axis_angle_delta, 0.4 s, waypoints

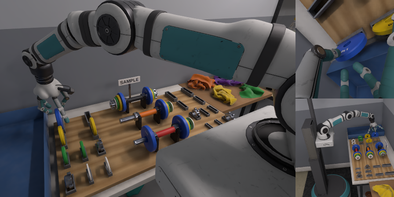R 753 390 142, 25 0 -97, 0 100 0, 37, tips 0 -27 147, 113 -37 129, 15 21 147, -16 21 146, -112 -37 129. Base. Camera -9 324 561, 76 -41 -50, -46 -89 1

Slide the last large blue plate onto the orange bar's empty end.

position: 0.1 0.1 -0.8; rotation: 0.61 -0.79 0.12 0.2; gripper: 3.2; thumb: 0.0 0.5 0.0; index: -0.1 0.0 0.1; middle: -0.2 -0.3 0.0; ring: 0.2 -0.2 0.1; little: 0.0 0.0 0.0
base: 0.0 0.0 0.0
